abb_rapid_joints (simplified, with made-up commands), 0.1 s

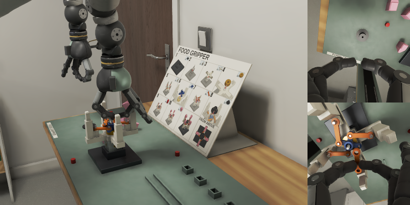R joints 115 13 -118 114 -60 14 -150, 438 -28 144, 0 1 -100, 93 -37 0, 2, tips 0 -12 129, 23 80 145, 0 7 131, -23 89 140. L joints 125 56 -125 126 -75 12 -99, 428 293 179, -1 0 -100, 27 -96 0, 8, tips 0 13 129, 23 -103 129, 0 -12 131, -23 -103 129. Torso joints 780. Base. Camera 172 -856 479, 40 86 -32, 90 -43 -4
T_ROB_R: MoveAbsJ [115.3,12.9,-117.6,113.6,-60.3,14.2,-149.5], v10, fine, tool0;
T_ROB_R: g_MoveTo 2.2;
T_ROB_R: Set_thumb [0.0,-12.5,129.4];
T_ROB_R: Set_index [23.0,79.6,145.0];
T_ROB_R: Set_middle [0.0,7.5,130.7];
T_ROB_R: Set_ring [-23.0,88.7,140.3];
T_ROB_L: MoveAbsJ [125.4,56.2,-125.5,125.8,-75.2,12.4,-99.3], v10, fine, tool0;
T_ROB_L: g_MoveTo 7.5;
T_ROB_L: Set_thumb [0.0,13.3,128.8];
T_ROB_L: Set_index [23.0,-102.7,128.8];
T_ROB_L: Set_middle [0.0,-11.9,130.8];
T_ROB_L: Set_ring [-23.0,-102.6,129.0];
Set_torso [779.7];
Set_base [0.0,0.0,0.0];

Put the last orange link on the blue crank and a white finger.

T_ROB_R: MoveAbsJ [113.7,13.4,-118.0,112.0,-60.3,15.2,-147.6], v80, fine, tool0;
T_ROB_R: g_MoveTo 0.0;
T_ROB_R: Set_thumb [0.0,-6.6,126.1];
T_ROB_R: Set_index [23.0,79.5,145.0];
T_ROB_R: Set_middle [0.0,-1.4,125.6];
T_ROB_R: Set_ring [-23.0,89.0,140.2];
T_ROB_L: g_MoveTo 7.4;
T_ROB_L: Set_thumb [0.0,13.0,128.9];
T_ROB_L: Set_index [23.0,-102.8,128.6];
T_ROB_L: Set_middle [0.0,-11.6,130.8];
T_ROB_L: Set_ring [-23.0,-102.2,129.5];
Set_base [0.0,0.1,0.0];
